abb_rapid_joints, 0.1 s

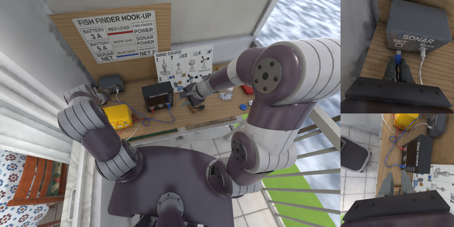R joints -15 16 0 131 61 29 9, 386 -6 266, 17 48 -86, 71 55 44, 24. L joints 44 40 64 43 -66 -17 -132, 509 537 49, 63 24 -74, 35 -94 0, 15. Torso joints 747. Base. Camera 8 10 805, 49 6 -87, 12 -99 0
T_ROB_R: MoveAbsJ [-14.6,15.8,-0.1,131.2,61.2,28.8,9.4], vmax, fine, tool0;
T_ROB_R: g_MoveTo 23.9;
T_ROB_L: MoveAbsJ [43.7,39.5,63.9,43.3,-66.2,-16.8,-132.2], vmax, fine, tool0;
T_ROB_L: g_MoveTo 14.9;
Set_torso [747.2];
Set_base [0.0,0.0,0.0];

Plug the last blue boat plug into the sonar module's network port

T_ROB_L: MoveAbsJ [43.5,40.9,62.1,43.3,-66.9,-16.5,-131.3], vmax, fine, tool0;
T_ROB_L: g_MoveTo 0.0;
Set_base [0.0,0.1,0.0];
